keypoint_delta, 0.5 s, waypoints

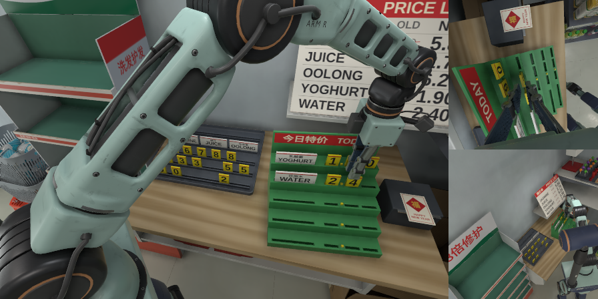R 309 475 418, 1 100 1, -14 1 -99, 15. Base. Camera 658, -4 68 73, 100 5 0

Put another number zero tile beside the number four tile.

R389471517503499510498499488
